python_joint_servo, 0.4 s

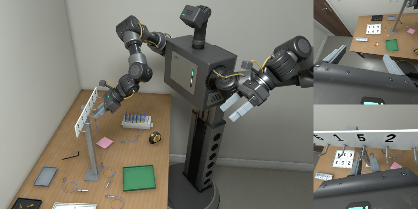R joints 124 -17 -123 90 -73 -7 32, 615 3 389, 71 -23 -67, -31 -95 0, 24. L joints 54 129 -14 128 -54 35 -87, 324 486 609, 72 -17 -67, -52 -77 -36, 110. Torso joints 835. Camera 855 890 1063, -44 -69 -57, -85 52 3
right.servo_j([2.172, -0.302, -2.151, 1.568, -1.279, -0.126, 0.556])
right.gripper.move(0.024)
left.servo_j([0.946, 2.256, -0.246, 2.228, -0.935, 0.609, -1.523])
left.gripper.move(0.110)
torso.move(0.835)

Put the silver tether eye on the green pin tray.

right.servo_j([2.154, -0.294, -2.163, 1.555, -1.264, -0.140, 0.545])
